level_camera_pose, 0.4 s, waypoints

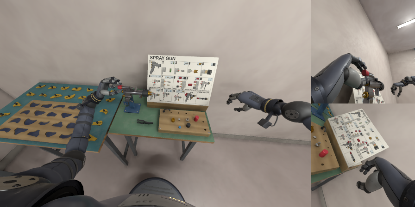R 419 423 369, 4 91 41, -51 -33 79, 30, tips 15 24 125, 24 69 126, 6 69 125, -10 40 66, -22 39 59. L -193 346 429, 100 -2 -9, -2 89 -45, 22, tips 17 -28 124, 24 -65 125, 7 -65 126, -9 -41 57, -22 -40 52. Base. Camera 1395, 0 74 67, 100 0 0
R605606342504591541449467579030t500500500i500500500m500500500r500500500l500500500 L452587357600498491498589455022t500500500i500500500m500500500r500500500l500500500 B500500500

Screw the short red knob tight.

Ri499501500 L452586357600499491493552415024t498501500i499499500m500498500r499500507l500501506
